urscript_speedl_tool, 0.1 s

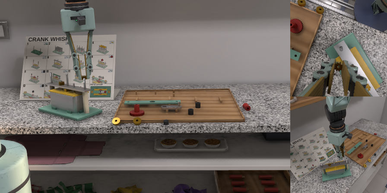R -246 329 1534, 3 100 0, -98 3 -18, 16. Base. Camera 492, -1 27 96, 100 3 0

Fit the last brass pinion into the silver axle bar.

speedl(in_tool([-0.004, 0.086, 0.012, 0.00, 0.00, 0.00]), a=5)
rq_move(255)
set_base([0.000, 0.000, 0.00])
